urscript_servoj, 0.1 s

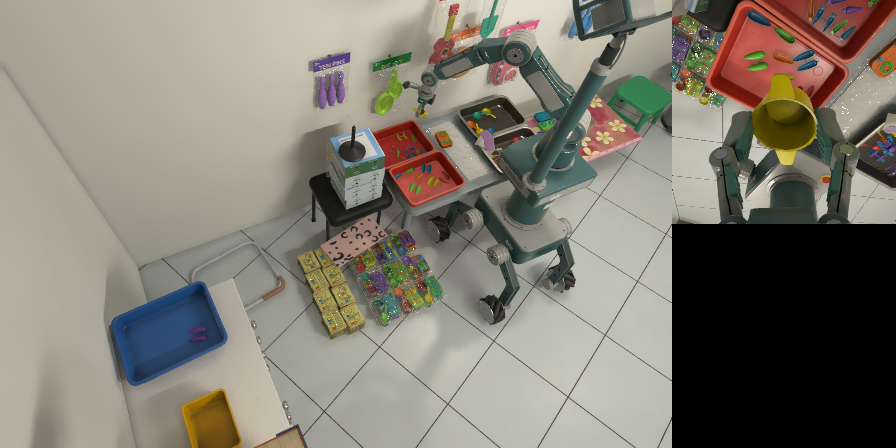R joints -39 44 92 0 40 2, 466 357 811, 6 4 -100, 61 -80 0, 41. Base. Camera -783 1358 2307, 49 -24 -84, -41 -91 2
servoj([-0.6749, 0.7703, 1.6021, -0.0071, 0.7000, 0.0289])
rq_move(107)
set_base([0.000, 0.000, 0.0000])

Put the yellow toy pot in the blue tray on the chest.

servoj([-0.7501, 0.7514, 1.5380, -0.0081, 0.7853, 0.0527])
rq_move(129)
set_base([0.000, 0.000, -0.0001])
